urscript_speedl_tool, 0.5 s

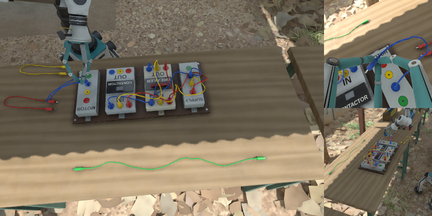R -327 717 472, -11 73 -67, -60 49 63, 6, tips 0 -16 198, 6 3 198, -6 3 198. Base. Camera 876, -2 90 44, 100 2 0

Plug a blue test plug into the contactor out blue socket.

speedl(in_tool([-0.144, 0.006, -0.113, 0.18, 0.56, -1.28]), a=5)
rq_move(255)
set_thumb([0.000, 0.002, -0.001])
set_index([0.000, 0.000, 0.000])
set_middle([-0.002, -0.002, 0.000])
set_base([0.000, 0.000, 0.000])
